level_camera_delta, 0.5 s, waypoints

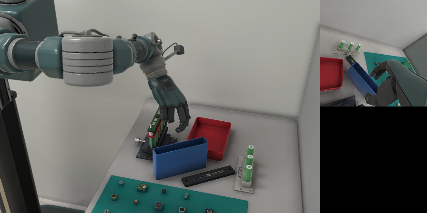R 40 615 885, 1 100 -1, 60 -1 -80, 43, tips 15 18 124, 24 76 125, 6 76 125, -10 40 65, -22 39 59. Base. Camera 1568, 0 54 84, 100 0 0

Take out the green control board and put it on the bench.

R459476561500435500499t500500500i500500500m500500500r500501500l500500500 B500500500
